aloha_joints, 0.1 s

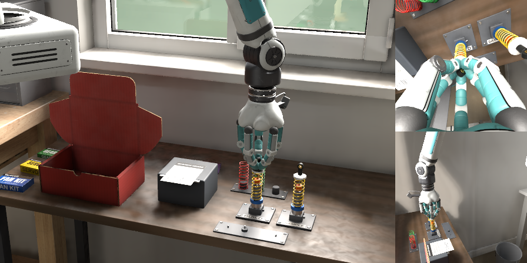R joints 9 60 94 0 26 120, 590 -89 135, 0 0 -100, -64 -77 0, 4, tips 0 -11 146, 10 -3 147, 6 8 147, -6 8 146, -10 -2 147. Torso joints 888. Base. Camera -226 -966 661, 55 75 -36, 81 -59 1
[0.166, 1.054, 1.640, -0.008, 0.448, 2.102, 0.03, 0.000, -0.011, 0.146, 0.010, -0.003, 0.147, 0.006, 0.008, 0.147, -0.006, 0.008, 0.146, -0.010, -0.002, 0.147, 0.888, 0.000, 0.000, 0.000]

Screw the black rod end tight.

[0.166, 1.052, 1.642, -0.005, 0.451, 2.553, 0.00, 0.000, -0.002, 0.141, -0.005, 0.004, 0.137, -0.004, -0.004, 0.138, 0.002, -0.003, 0.137, 0.006, 0.001, 0.138, 0.888, 0.000, 0.000, 0.000]
